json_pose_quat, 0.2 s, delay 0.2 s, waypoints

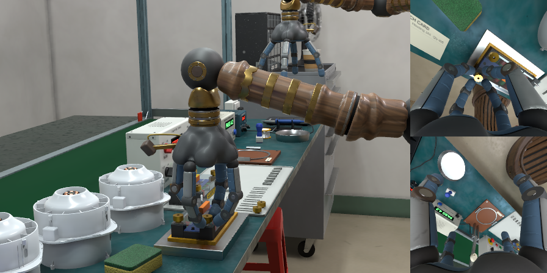R 621 -348 276, 0 0 -100, 0 100 0, 195, tips 0 -110 179, 109 0 179, 0 109 179, -109 0 179. L 608 642 74, 0 0 -100, 98 -19 0, 29, tips 0 24 178, 24 0 178, 0 -24 179, -24 -1 178. Base. Camera 272 1627 426, 32 -93 -18, -95 -32 -3
{"right": {"position": [0.621, -0.348, 0.276], "rotation": [0.000, 0.000, -1.000, 0.000], "gripper": 0.195, "thumb": [0.000, -0.110, 0.179], "index": [0.109, 0.000, 0.179], "middle": [0.000, 0.109, 0.179], "ring": [-0.109, 0.000, 0.179]}, "left": {"position": [0.608, 0.642, 0.074], "rotation": [0.001, 0.773, 0.635, -0.001], "gripper": 0.029, "thumb": [0.000, 0.024, 0.178], "index": [0.024, 0.000, 0.178], "middle": [0.000, -0.024, 0.179], "ring": [-0.024, -0.001, 0.178]}, "base": [0.000, 0.000, 0.000]}

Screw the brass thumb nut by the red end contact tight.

{"right": {"position": [0.621, -0.348, 0.275]}, "left": {"position": [0.607, 0.642, 0.077], "rotation": [0.001, 0.781, 0.624, -0.001], "gripper": 0.020, "thumb": [0.000, 0.020, 0.178], "index": [0.020, 0.000, 0.178], "middle": [0.000, -0.019, 0.179], "ring": [-0.020, 0.000, 0.178]}, "base": [0.000, 0.000, -0.001]}
